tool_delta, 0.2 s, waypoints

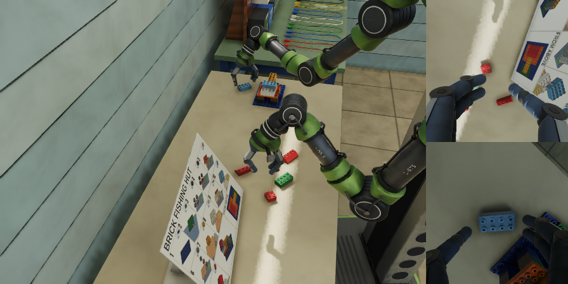R 116 936 1466, 0 100 -1, 91 0 41, 78, tips 0 -48 145, 12 47 146, -12 47 147. L 124 804 753, 1 100 0, -100 1 -1, 35, tips 0 27 145, 12 -25 147, -12 -25 147. Base. Camera 1724, -3 67 74, 100 4 0

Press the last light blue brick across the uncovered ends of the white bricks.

R500500501500500500499t500500500i500500500m500499500 L500500500t500501500i500499500m500500500 B500500500
